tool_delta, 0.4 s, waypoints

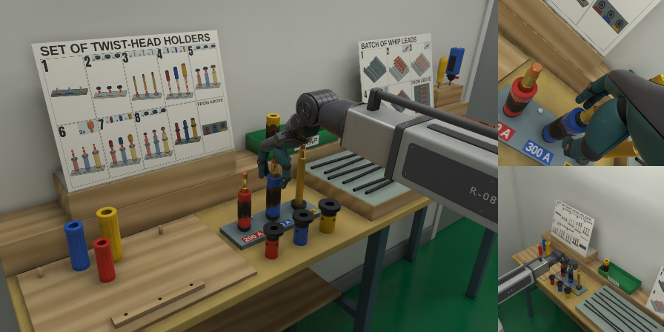R 64 444 878, 0 100 0, -59 0 80, 54, tips 15 13 122, 24 82 123, 6 82 123, -8 31 78, -18 32 70. Base. Camera 572, 1 43 90, 100 -1 0

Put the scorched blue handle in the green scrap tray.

R500500500500500500490t500505500i500498500m500492500r500500500l500500500 B500500500
